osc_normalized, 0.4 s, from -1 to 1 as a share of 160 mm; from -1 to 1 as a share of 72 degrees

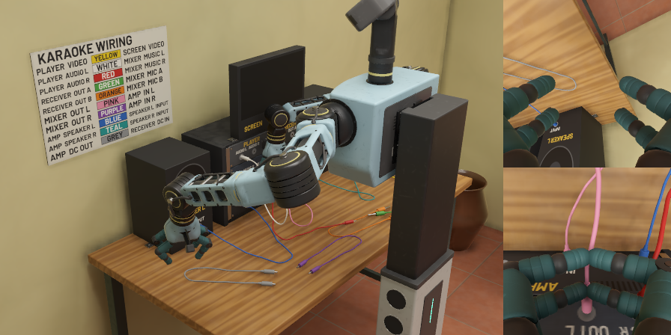R 480 -99 137, 5 0 -100, -1 100 0, 0, tips 19 -4 109, 19 8 109, -19 7 108, -19 -7 108. L 290 486 191, 27 -16 -95, 51 86 0, 57, tips 19 36 119, 19 -37 119, -19 -37 119, -19 36 119. Base. Camera -705 1323 1015, 61 -67 -41, -74 -67 -1

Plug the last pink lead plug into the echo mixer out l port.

[0.060, 0.000, 0.004, 0.000, 0.000, 0.000, 1.00, 0.000, 0.025, -0.026, 0.000, -0.040, -0.045, 0.000, -0.044, -0.037, 0.000, 0.044, -0.043, -0.004, 0.000, 0.001, 0.000, 0.000, 0.000, -0.03, 0.000, 0.000, 0.000, 0.000, 0.000, 0.000, 0.000, 0.000, 0.000, 0.000, 0.000, 0.000, 0.000, 0.000, 0.000]
